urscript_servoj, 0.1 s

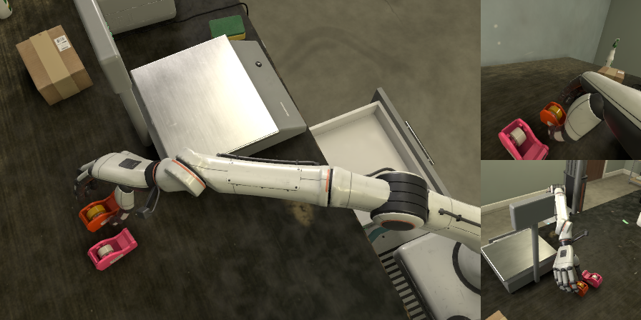R joints -58 56 40 -3 29 25, 526 839 853, -10 55 -83, 84 49 23, 72, tips 21 20 177, 30 113 178, 6 113 178, -18 114 173, -39 117 155. Torso joints 283. Camera 69 652 1912, 38 -14 -92, -39 -92 -2
servoj([-1.0068, 0.9809, 0.7025, -0.0552, 0.5088, 0.4337])
rq_move(121)
set_thumb([0.021, 0.020, 0.177])
set_index([0.030, 0.113, 0.178])
set_middle([0.006, 0.113, 0.178])
set_ring([-0.018, 0.114, 0.173])
set_little([-0.039, 0.117, 0.155])
set_torso([0.283])

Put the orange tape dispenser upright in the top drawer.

servoj([-1.0111, 0.9983, 0.7058, -0.0568, 0.4798, 0.4523])
rq_move(133)
set_thumb([0.021, 0.024, 0.177])
set_index([0.030, 0.109, 0.178])
set_middle([0.006, 0.108, 0.177])
set_ring([-0.018, 0.110, 0.173])
set_little([-0.039, 0.113, 0.155])
